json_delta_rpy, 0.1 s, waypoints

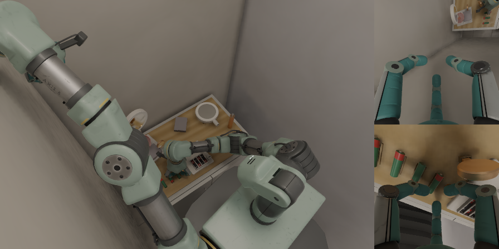R 419 -47 45, -1 0 -100, -17 -99 0, 28, tips 0 -22 133, 19 11 132, -19 11 132. L 584 155 772, 41 -20 -89, -89 -30 -34, 40, tips 0 28 147, 24 -14 146, -24 -14 147. Base. Camera 36 236 1265, 38 -35 -86, -69 -72 -2

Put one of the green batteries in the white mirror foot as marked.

{"right": {"position": {"x": 0.0, "y": -0.3, "z": -5.5}, "rotation": {"roll": 0.1, "pitch": -0.3, "yaw": -0.1}, "thumb": {"thumb_x": 0.0, "thumb_y": -0.7, "thumb_z": 0.1}, "index": {"index_x": 0.4, "index_y": 0.7, "index_z": 0.1}, "middle": {"middle_x": -0.4, "middle_y": 0.7, "middle_z": 0.1}}, "left": {"position": {"x": 0.6, "y": -0.1, "z": -1.0}, "rotation": {"roll": -0.3, "pitch": 0.2, "yaw": -0.1}, "index": {"index_x": 0.3, "index_y": -0.1, "index_z": 0.1}, "middle": {"middle_x": -0.3, "middle_y": 0.0, "middle_z": -0.4}}, "base": {"forward": 0.2, "left": 0.2, "turn_left": 0.0}}
